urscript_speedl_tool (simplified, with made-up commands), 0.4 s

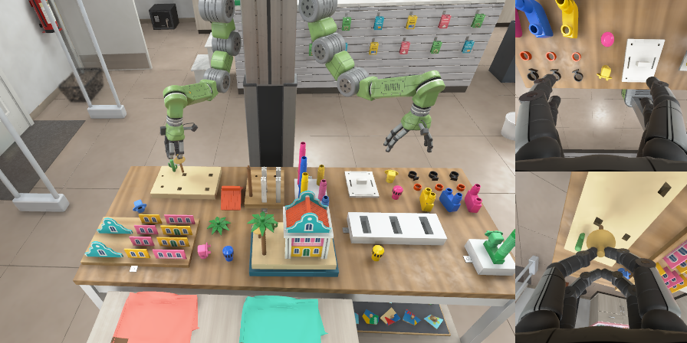R -377 837 1020, -21 97 -11, 44 -1 -90, 6, tips 18 -11 146, 18 11 146, -18 5 144, -18 -5 144. L 530 784 964, 0 100 0, -100 0 7, 126, tips 18 74 147, 18 -74 147, -18 -74 147, -18 74 147. Base. Camera 986, -3 68 73, 100 4 0

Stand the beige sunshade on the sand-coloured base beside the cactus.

right: speedl(in_tool([-0.151, -0.093, 0.067, -0.02, 0.00, 0.00]), a=5)
right: rq_move(255)
right: set_thumb([0.000, 0.000, 0.000])
right: set_index([0.000, 0.000, 0.000])
right: set_middle([0.000, 0.000, 0.000])
right: set_ring([0.000, 0.000, 0.000])
left: speedl(in_tool([0.000, 0.001, 0.000, 0.00, 0.00, 0.00]), a=5)
left: rq_move(0)
left: set_thumb([0.000, 0.000, 0.000])
left: set_index([0.000, 0.000, 0.000])
left: set_middle([0.000, 0.000, 0.000])
left: set_ring([0.000, 0.000, 0.000])
set_base([0.000, 0.000, 0.000])
